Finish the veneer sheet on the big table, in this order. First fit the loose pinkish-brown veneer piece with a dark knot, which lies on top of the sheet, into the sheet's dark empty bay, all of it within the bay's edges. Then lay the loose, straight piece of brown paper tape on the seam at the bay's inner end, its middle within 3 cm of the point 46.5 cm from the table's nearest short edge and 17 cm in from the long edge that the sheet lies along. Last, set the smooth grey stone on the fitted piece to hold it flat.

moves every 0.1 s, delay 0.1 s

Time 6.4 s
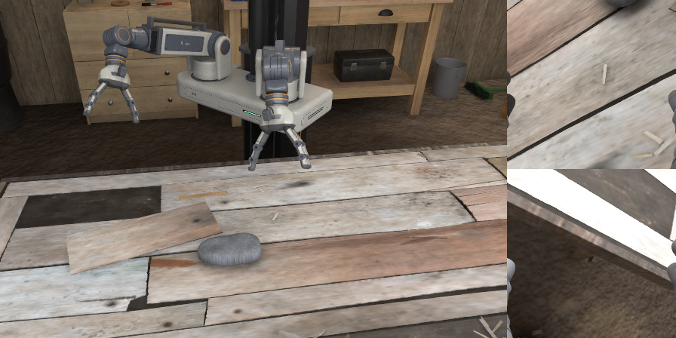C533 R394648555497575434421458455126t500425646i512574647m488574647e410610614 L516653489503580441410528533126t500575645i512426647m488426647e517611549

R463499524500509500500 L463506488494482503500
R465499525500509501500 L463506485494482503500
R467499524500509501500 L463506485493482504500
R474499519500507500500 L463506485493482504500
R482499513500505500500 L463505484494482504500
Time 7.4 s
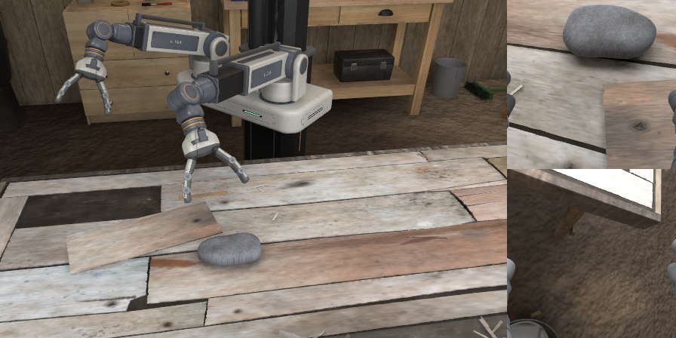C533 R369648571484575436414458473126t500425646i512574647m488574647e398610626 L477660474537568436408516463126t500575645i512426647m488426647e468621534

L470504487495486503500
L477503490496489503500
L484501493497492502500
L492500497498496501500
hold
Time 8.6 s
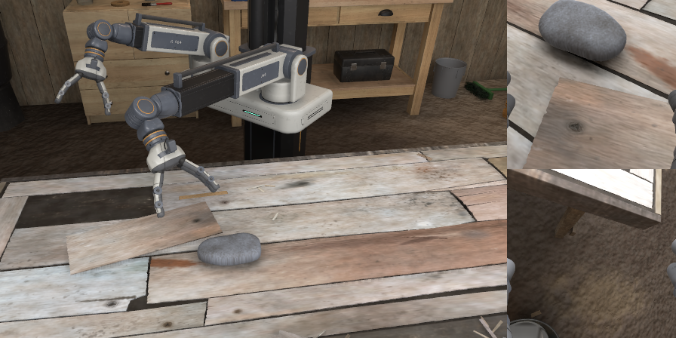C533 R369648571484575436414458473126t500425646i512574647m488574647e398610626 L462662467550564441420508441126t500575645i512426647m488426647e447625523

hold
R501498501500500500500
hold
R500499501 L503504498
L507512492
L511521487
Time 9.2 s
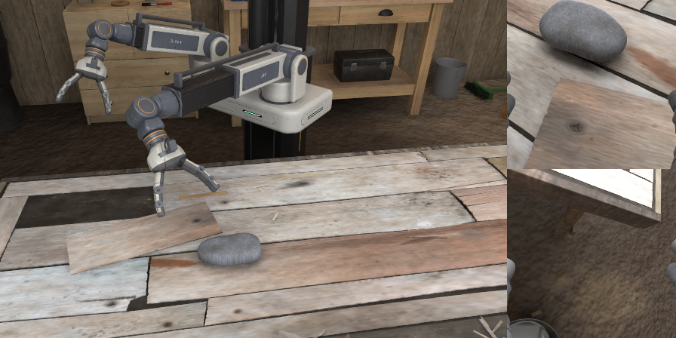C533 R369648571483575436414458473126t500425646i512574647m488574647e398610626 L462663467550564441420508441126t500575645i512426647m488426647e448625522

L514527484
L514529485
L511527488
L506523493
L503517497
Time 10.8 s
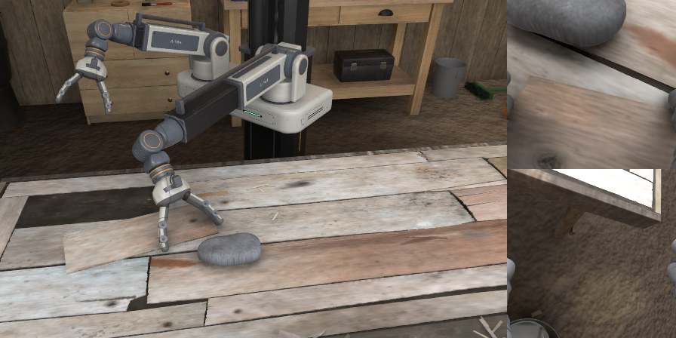C533 R369648571483575436414458473126t500425646i512574647m488574647e398610626 L463682458547564440418507443126t500575646i512426647m488425646e449641515

L476499494500507500500
L476499495500507500500
L476499497500506500500
L476499500500505501500
L476499502500505501500
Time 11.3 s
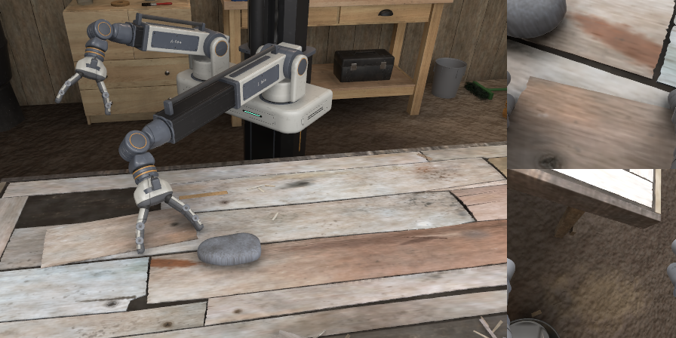C533 R369648571483575436414458473126t500425646i512574647m488574647e398610626 L448681455539564434411507454126t500575646i512426647m488426647e440641515

L476499504500504501500
L475499506500503501500m500502501
L476499508499503501500m500503501
L478499510
L481499509500501501500
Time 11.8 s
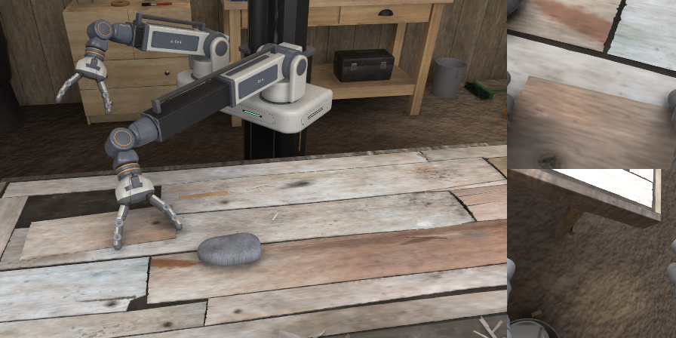C533 R369648571483575436414458473126t500425646i512574647m488574647e398610626 L436681457534564432409506460126t500575646i512426647m488425646e432641517

L484499508500501501500
L491499505
hold
Lt500501500
hold
L500499500
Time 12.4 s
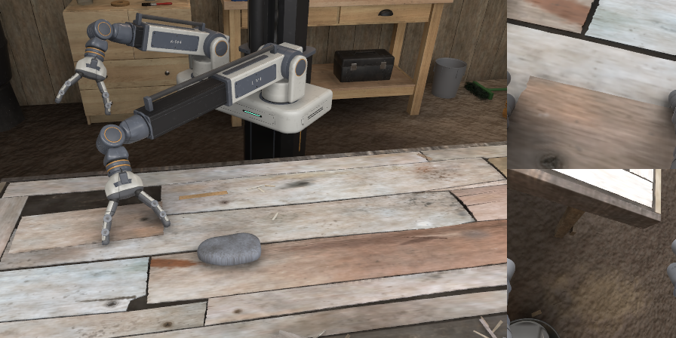C533 R369648571483575436414458473126t500425646i512574647m488574647e398610626 L430681460533564431408506461126t500576645i512426647m488426647e427641520

L496495497499502501500
L492491494498506500500t500499500m500503501
L486492490498510500500m500501500
L481496487498513499500m500499500
L480498486497513499500m500498499
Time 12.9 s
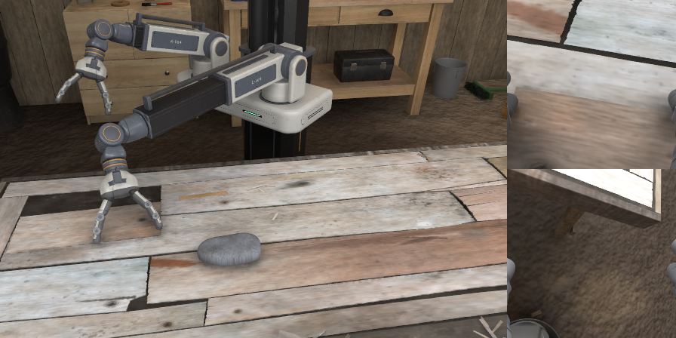C533 R369648571483575436414458473126t500425646i512574647m488574647e398610626 L423679456524562426404505473126t500575646i512426647m488428647e426640519

L483499487497512500500
L489503492498508500500
L494506499499505500500
L496504507500503500500
L496501514500503500500
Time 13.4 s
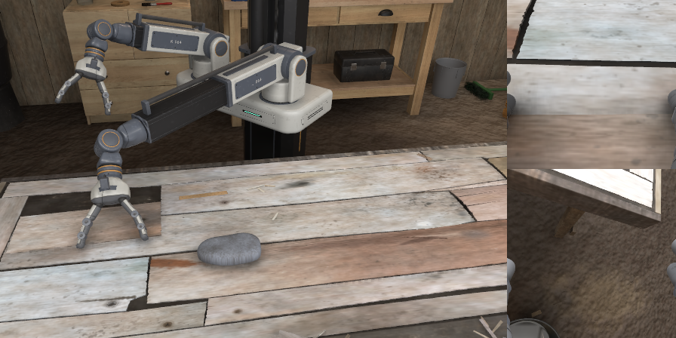C533 R369648571483575436414458473126t500425646i512574647m488574647e398610626 L417681452514560421401506486126t500575646i512426647m488426646e426642518

L496499519500503500500
L496499521500503501500
L496499522
L497500522500500500500
L497500522m500500501
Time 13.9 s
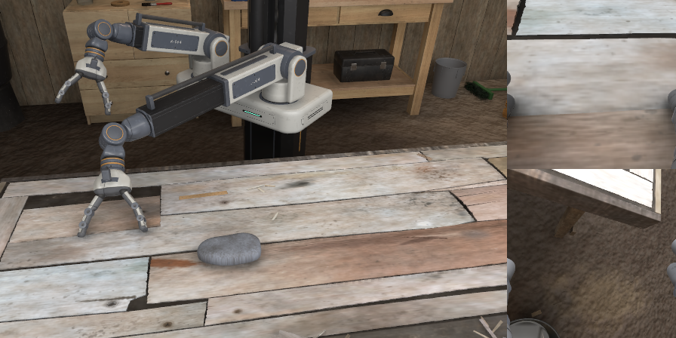C533 R369648571483575436414458473126t500425646i512574647m488574647e398610626 L415681462511560421401505490126t500575646i512426647m488426646e427643527

L496500522
L497501520m500501501
L498501517
L499500510m500502501
Lm500502501
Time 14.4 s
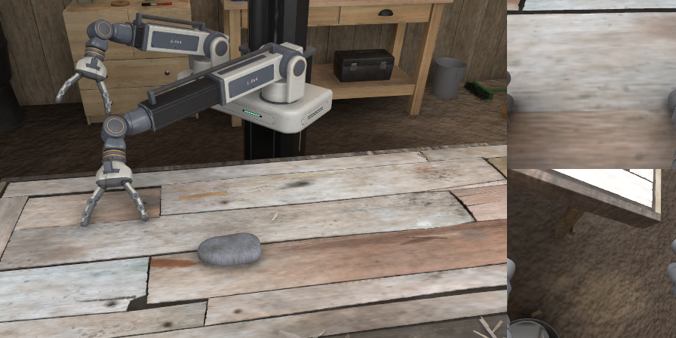C533 R369648571483575436414458473126t500425646i512574647m488574647e398610626 L413682473511560421401506490126t500575646i512426647m488425647e426643537

Lm500503501
hold
Lm500503500
L498500501
L496500501
L495500502t500501500m500503501
L495500502
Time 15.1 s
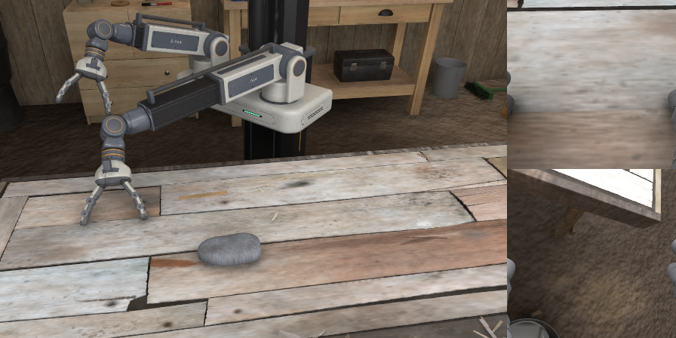C533 R369648571483575436414458473126t500425646i512574647m488574647e398610626 L412682473511560421401505490126t500575646i512426647m488425646e425643538

L496500503500501500500
L498500504
hold
Lm500503502
Lt500499500
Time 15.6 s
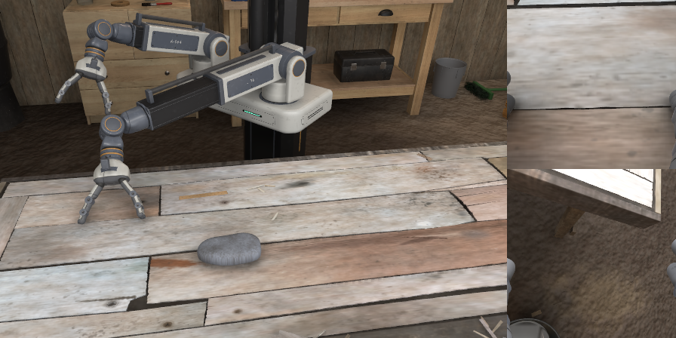C533 R369648571483575436414458473126t500425646i512574647m488574647e398610626 L411682475511560421401506491126t500576645i512426647m488426646e424643539

hold
L500498500
L501487501
L505475503500500501500
L518474514501501502500m500500499
L531479526502502502500m500498499
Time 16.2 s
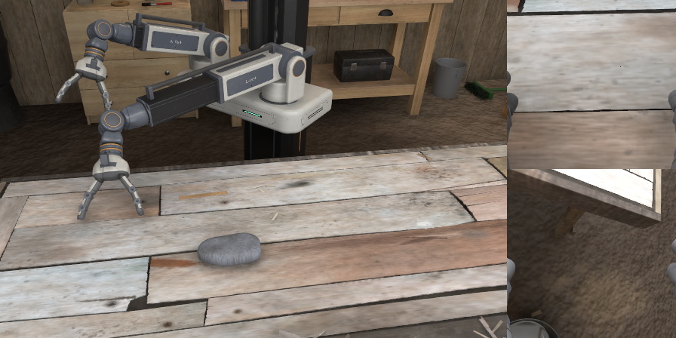C533 R369648571483575436413458473126t500425646i512574647m488574647e398610626 L411677475511560421401505491126t500575645i512426647m488428648e425639540

L539486534502503502500
L541489537502503502500
L542492537503502501500
L542492537503502501500
L540493534503502501500
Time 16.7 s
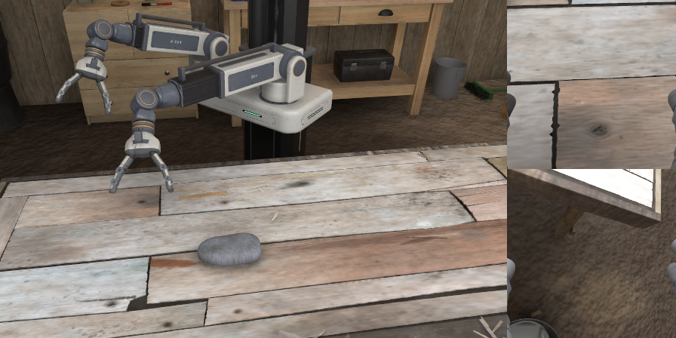C533 R369648571483575436414458473126t500425646i512574647m488574647e398610626 L431670492505564423400502496126t500575646i512426647m488426647e447632556

L536493531503502501500
L527495524502502501500
L518496516501501501500
L509498508
hold
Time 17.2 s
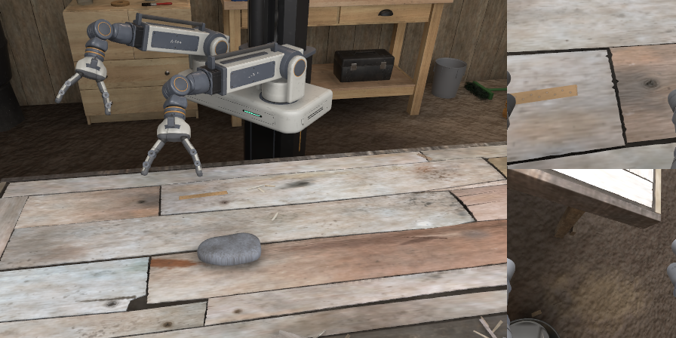C533 R369648571483575436414458473126t500425646i512574647m488574647e398610626 L448668507500567425400500500126t500575646i512426647m488426647e466628570

hold
hold
hold
hold
L501507494
L502516488
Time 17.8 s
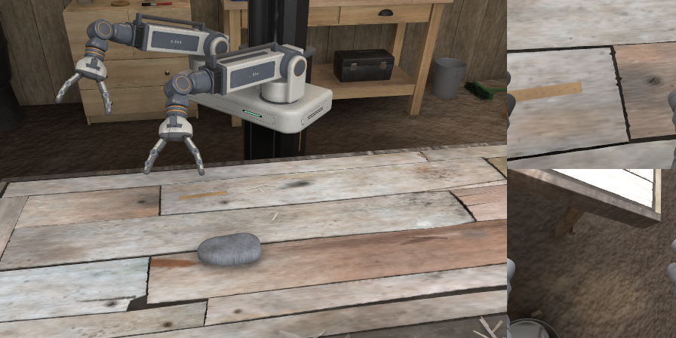C533 R369648571483575436414458473126t500425646i512574647m488574647e398610626 L448668507500567426400500500126t500575646i512426647m488426647e466628570

L502523484
L502524485
L502520491
L501515496
L501508500
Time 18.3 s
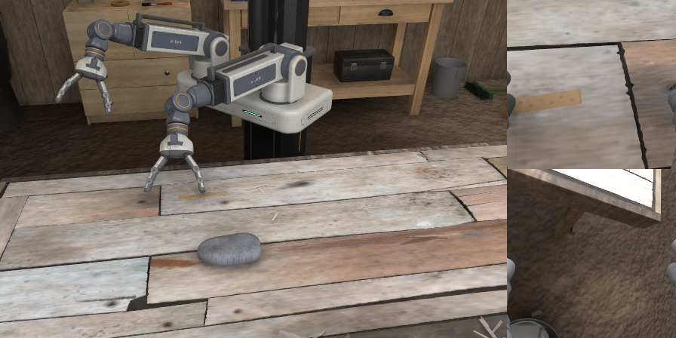C533 R369648571483575436414458473126t500425646i512574647m488574647e398610626 L448680500501567426400500500126t500575646i512426647m488426647e466638563

hold
hold
L495500499
L490499499
L483498498m500503501
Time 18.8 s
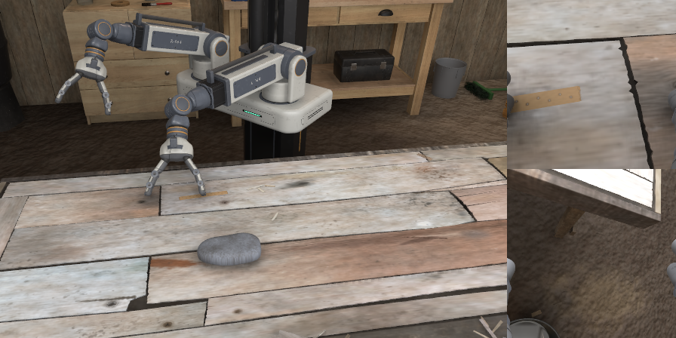C533 R369648571483575436414458473126t500425646i512574647m488574647e398610626 L448681500501567425400502500126t500575646i512426647m488424646e465638563

L478499497
L476499497m500504501
L476499497m500504502
L476499497m500505502
L476499497m500505502
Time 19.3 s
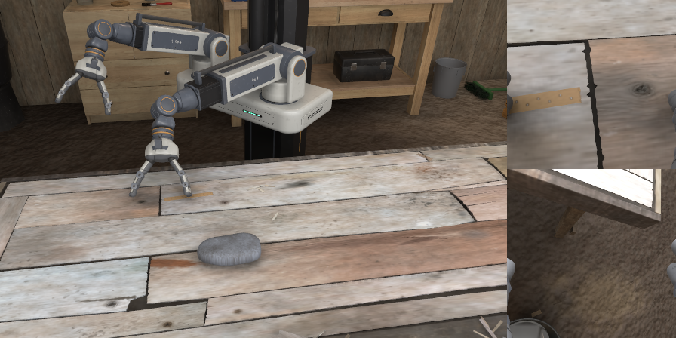C533 R369648571483575436414458473126t500425646i512574647m488574647e398610626 L437680498501567426400501499126t500575645i512426647m488424646e455638561

L476499497
L476499497m500505502
L478499498
L483499498
L490500499
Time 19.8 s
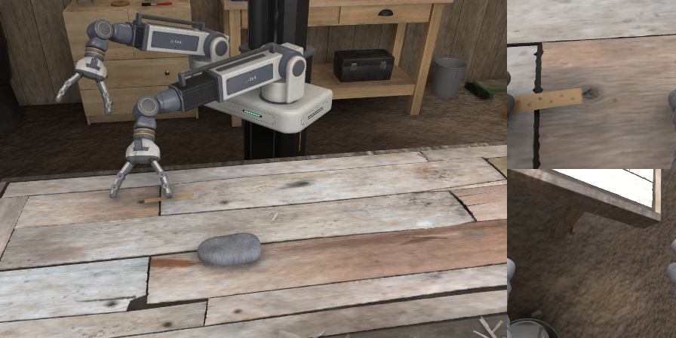C533 R369648571483575436414458473126t500425646i512574647m488574647e398610626 L423680497501567426400501499126t500575645i512426647m488426646e442638557

hold
hold
Lm500505502
L501497500t500496500i500504500m500507501
L501487500t500495500i500505500m500506500
L504475498500502501500t500495500i500505500
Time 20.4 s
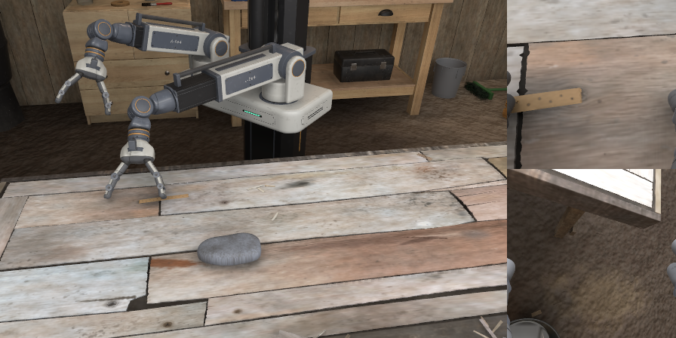C533 R369648571483575436414458473126t500425646i512574647m488574647e398610626 L422680497501567426400501500126t500574646i512427647m488427647e441638557

L516472491499508500500t500498501i500501501m500499500
L528475484498514500500t500491503i500507502m500506502
L536481479498517500500t500499500i500502500m500502500
L538485478498518499500t500492501i500507501m500508501
L538487477497518499500t500487502i500511502m500511502
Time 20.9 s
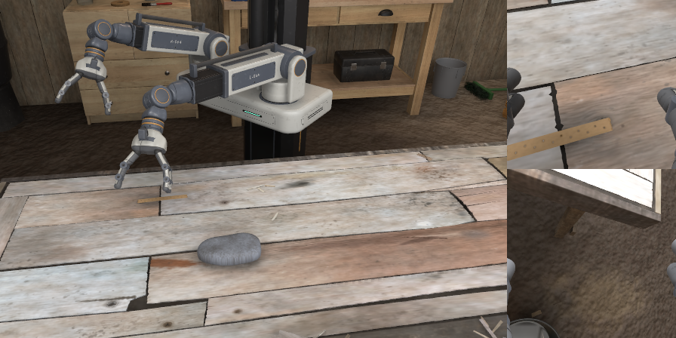C533 R369648571483575436414458473126t500425646i512574647m488574647e398610626 L433668489485566426402501520114t500566647i512435648m488435648e462629552

L538488477497519499500t500500499i500499500m500499500
L539490477498519499500t500507498i500495498m500494498
L539491476498519498500
L538492476497519498500
L537493477497519499500
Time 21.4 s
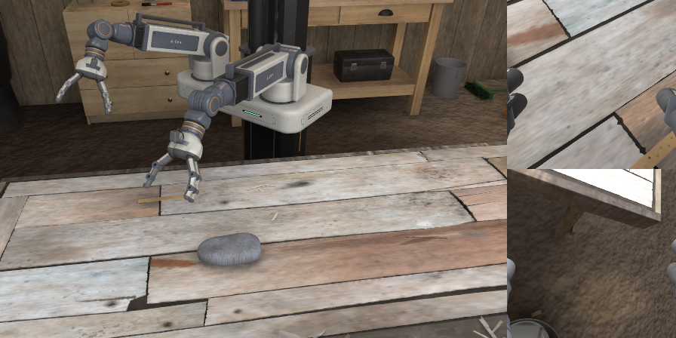C533 R369648571483575436414458473126t500425646i512574647m488574647e398610626 L451663478464564432413504549115t500566646i512435647m488435647e484626542

L537494477498519499500
L537495477497519499500
L537496476497519499500
L537498477498519499500
L537499476498519499500
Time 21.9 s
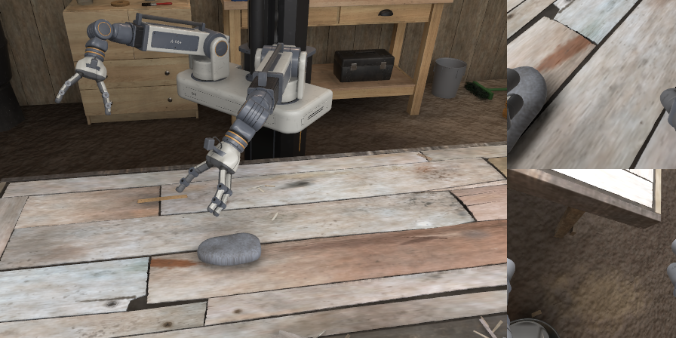C533 R369648571483575436414458473126t500425646i512574647m488574647e398610626 L470661465444561445435508576118t500568646i512433647m488433646e509625523

L537500476497519499500
L537502476497519499500
L536503477497519499500
L534503478498518498500
L530502481498516498500
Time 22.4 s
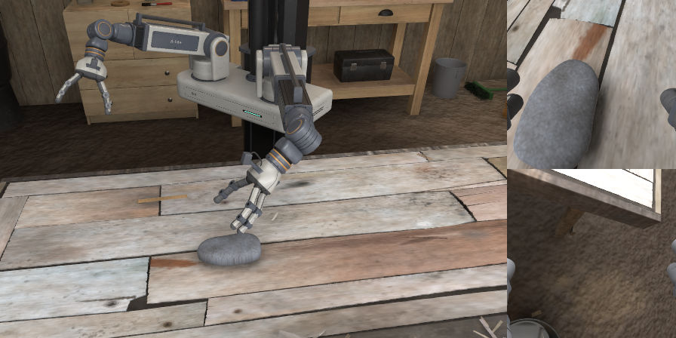C533 R369648571483575436414458473126t500425646i512574647m488574647e398610626 L491662451427560467469514594118t500568646i512433647m488433646e536626494

L523501485499512499500
L516500490499508500500
L508500496
L502499500
hold
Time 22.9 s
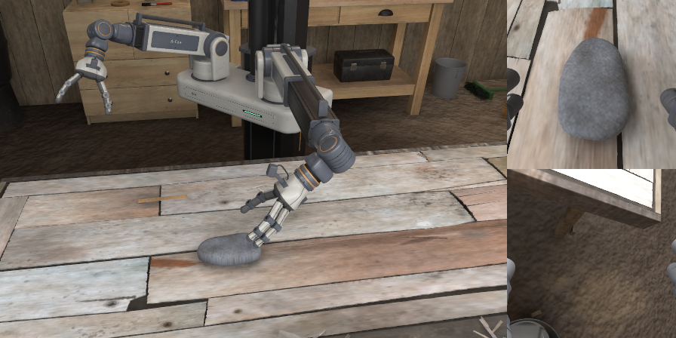C533 R369648571483575436414458473126t500425646i512574647m488574647e398610626 L500663445423561478484516598118t500568646i512433647m488433646e544627484

hold
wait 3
L499498501
hold
hold
hold
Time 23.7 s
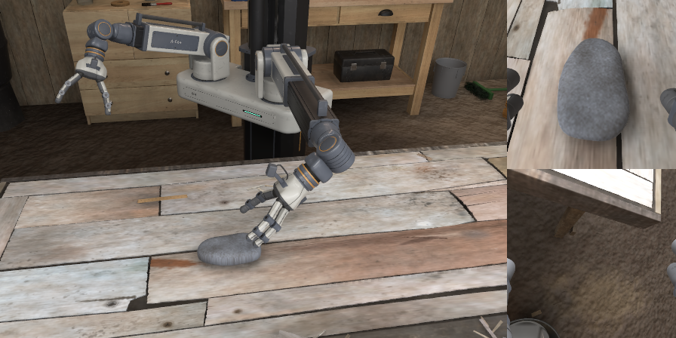C533 R369648571483575436414458473126t500425646i512574647m488574647e398610626 L500663445424561478484516597118t500568646i512433647m488433646e544627484

L495506499
L490515497
L485522496
L484525496
L485524496
